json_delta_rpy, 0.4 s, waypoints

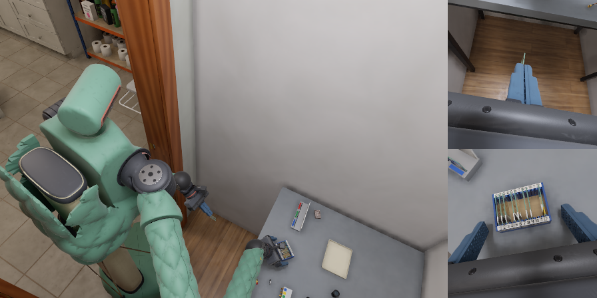R 323 -722 832, 57 -40 -71, -58 -82 0, 108. L 246 -365 906, 2 -77 -64, -100 -2 -1, 0. Camera -256 -712 2183, 53 32 -79, 58 -81 6

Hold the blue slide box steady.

{"right": {"position": {"x": 16.4, "y": -10.9, "z": -13.0}}, "left": {"position": {"x": 0.1, "y": 0.3, "z": 0.3}}}
